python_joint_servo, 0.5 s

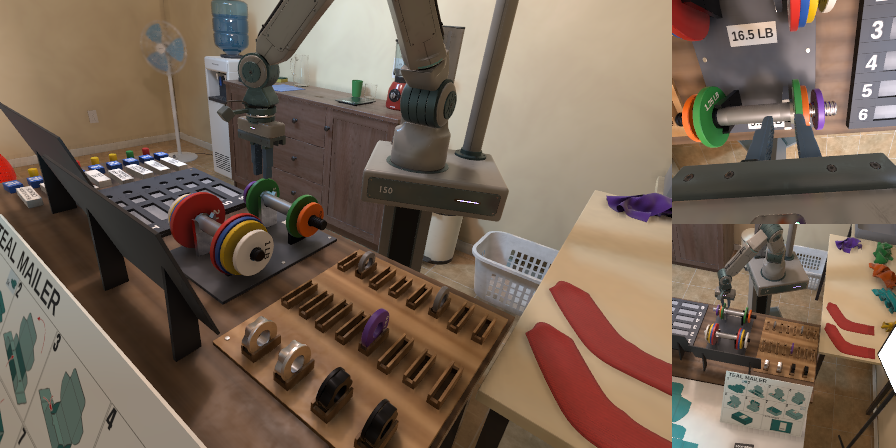R joints 25 31 -43 123 34 39 -65, 263 -357 154, 0 1 -100, -45 -89 -1, 24. Torso joints 559. Base. Camera 1056 -20 471, -87 -16 -47, -22 97 7
arm.servo_j([0.440, 0.542, -0.743, 2.145, 0.599, 0.679, -1.132])
arm.gripper.move(0.024)
torso.move(0.559)
base.move(0.000, 0.000, 0.000)

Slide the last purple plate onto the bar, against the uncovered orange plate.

arm.servo_j([0.123, 0.523, -0.742, 2.196, 0.613, 0.646, -0.842])
